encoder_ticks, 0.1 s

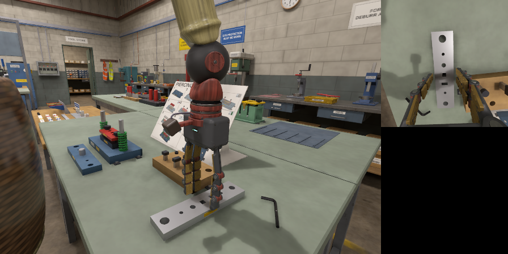R joints 43 26 48 88 0 17 -23, 393 -337 922, 0 -1 -100, 34 94 0, 64. Torso joints 428. Base. Camera 57 -518 1178, 81 53 -26, 55 -83 2
2537,2343,2593,3054,2048,2243,1783,64,428,0,0,2048

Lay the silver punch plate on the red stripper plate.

2538,2363,2598,3042,2048,2229,1782,64,428,0,0,2048
